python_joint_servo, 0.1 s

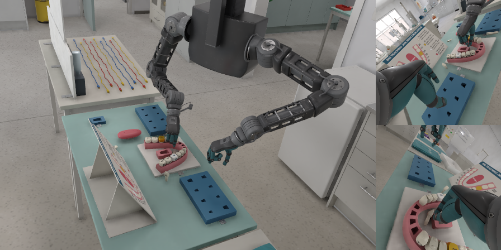R joints -5 28 -50 123 -3 -59 25, 329 -11 73, 7 5 -100, 82 56 8, 0, tips 15 40 125, 17 52 126, 7 44 74, -10 40 66. L joints 56 81 -83 120 90 -35 -30, 414 272 174, 1 0 -100, -51 86 -1, 29, tips 15 -16 125, 15 -76 126, 7 -44 75, -10 -40 66. Torso joints 467. Base. Camera 1443 750 1082, -71 -44 -55, -58 81 9
right.servo_j([-0.089, 0.483, -0.866, 2.143, -0.052, -1.031, 0.436])
right.gripper.move(0.000)
right.move_thumb(0.015, 0.040, 0.125)
right.move_index(0.017, 0.052, 0.126)
right.move_middle(0.007, 0.044, 0.074)
right.move_ring(-0.010, 0.040, 0.066)
left.servo_j([0.975, 1.416, -1.446, 2.087, 1.578, -0.613, -0.525])
left.gripper.move(0.029)
left.move_thumb(0.015, -0.016, 0.125)
left.move_index(0.015, -0.076, 0.126)
left.move_middle(0.007, -0.044, 0.075)
left.move_ring(-0.010, -0.040, 0.066)
torso.move(0.467)
base.move(0.000, 0.000, 0.000)

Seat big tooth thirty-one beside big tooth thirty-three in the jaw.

right.servo_j([-0.089, 0.486, -0.865, 2.143, -0.051, -1.028, 0.436])
right.move_thumb(0.015, 0.045, 0.123)
right.move_index(0.017, 0.046, 0.124)
right.move_middle(0.007, 0.044, 0.071)
right.move_ring(-0.010, 0.040, 0.063)
left.servo_j([0.976, 1.415, -1.446, 2.087, 1.575, -0.615, -0.522])
left.move_ring(-0.010, -0.040, 0.065)
